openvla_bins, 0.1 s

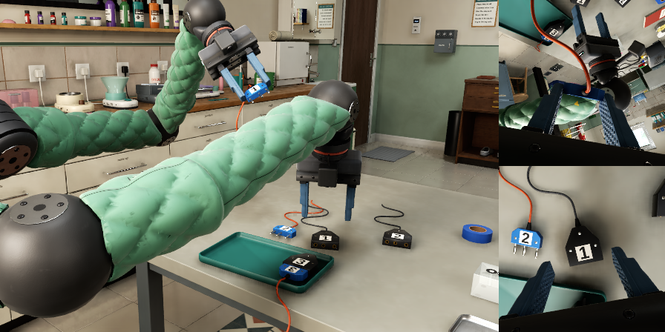R 144 85 878, 3 89 46, 98 6 -19, 69. L 7 -150 890, 49 78 -40, 86 -52 3, 44. Camera 378, 1 -97 -26

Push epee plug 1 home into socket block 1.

128 128 128 128 128 128 159 128 128 128 128 128 128 79
